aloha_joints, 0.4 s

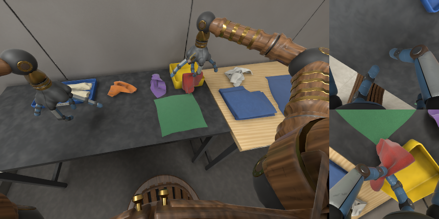R joints 52 89 -86 97 91 -95 45, 706 -304 142, -2 0 -100, 100 0 -2, 1, tips 0 -3 175, 140 0 161, 1 17 175, -138 0 161. L joints 74 109 -100 123 -79 71 45, 550 386 129, 0 0 -100, 100 0 0, 40, tips 0 30 179, 146 0 157, 0 -30 179, -146 0 158. Torso joints 271. Base. Head -10 54. Camera 109 -12 656, 58 -10 -81, -17 -99 0
[1.288, 1.905, -1.752, 2.142, -1.382, 1.238, 0.791, 0.21, 0.000, 0.030, 0.179, 0.146, 0.000, 0.157, 0.000, -0.030, 0.179, -0.146, 0.000, 0.158, 0.905, 1.557, -1.495, 1.695, 1.581, -1.662, 0.788, 0.00, 0.000, -0.003, 0.175, 0.140, 0.000, 0.161, 0.001, 0.017, 0.175, -0.138, 0.000, 0.161, 0.271, 0.000, 0.000, 0.000, -0.172, 0.942]

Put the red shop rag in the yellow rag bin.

[1.288, 1.905, -1.752, 2.143, -1.382, 1.238, 0.791, 0.21, 0.000, 0.030, 0.179, 0.146, 0.000, 0.157, 0.000, -0.030, 0.179, -0.146, 0.000, 0.157, 0.851, 1.546, -1.505, 1.593, 1.569, -1.668, 0.738, 0.00, 0.000, 0.006, 0.169, 0.140, 0.000, 0.161, 0.000, 0.010, 0.172, -0.140, 0.000, 0.160, 0.271, 0.000, 0.000, 0.000, -0.172, 0.942]
